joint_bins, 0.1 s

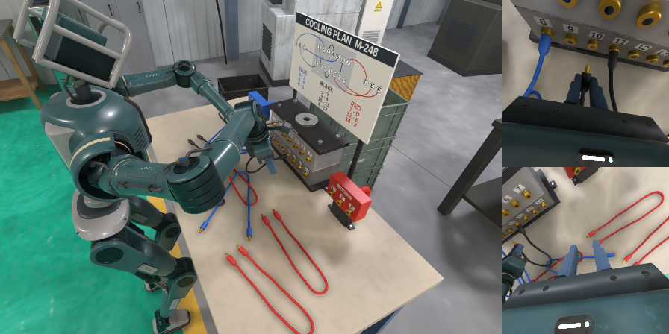R joints 130 55 -122 113 -89 77 73, 478 -275 234, 35 -12 -93, -32 -95 0, 28. L joints 95 4 -114 76 -117 60 86, 598 -21 72, 57 0 -82, -1 -100 -1, 16. Torso joints 411. Base. Camera 140 -829 808, 32 67 -67, 90 -43 1

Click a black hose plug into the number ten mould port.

128 127 128 128 128 129 129 65 126 126 128 123 128 126 126 1 128 128 128 128
